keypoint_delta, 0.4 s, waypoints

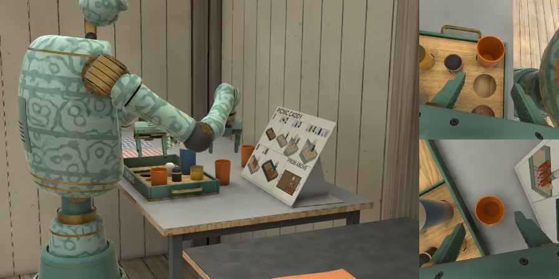R 51 421 2024, -5 94 34, 99 0 14, 80. L -193 430 1964, 15 79 -59, -96 -1 -26, 75. Base. Camera 556, 0 19 98, 100 0 0

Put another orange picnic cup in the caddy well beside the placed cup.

R500500500 L506499644494491491503492489
